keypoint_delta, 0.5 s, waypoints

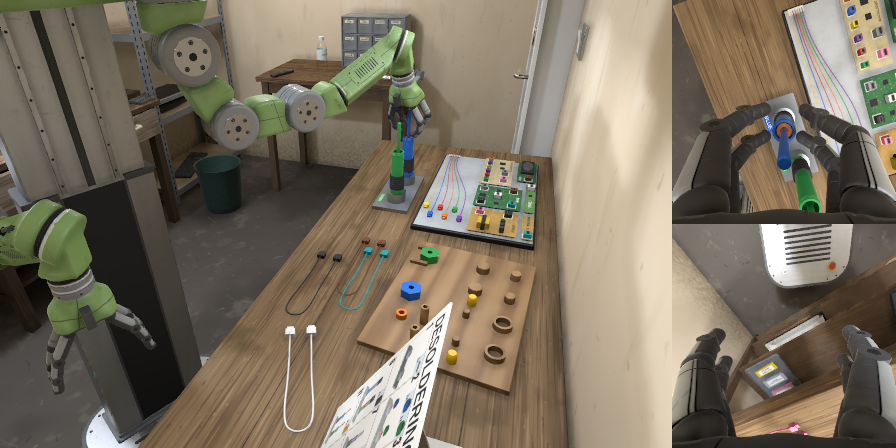R -414 586 555, 0 100 0, 78 0 63, 126, tips 18 -74 147, 18 74 147, -18 74 147, -18 -74 147. L 204 447 1279, 22 94 26, 75 0 -66, 30, tips 18 24 146, 18 -23 146, -18 -24 146, -18 23 146. Base. Camera 1427, -1 51 86, 100 3 0

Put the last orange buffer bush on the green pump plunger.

R500500500502500499499500501 L500456496504500498497500504t500500500i500499500m500500500r500501500 B500500500
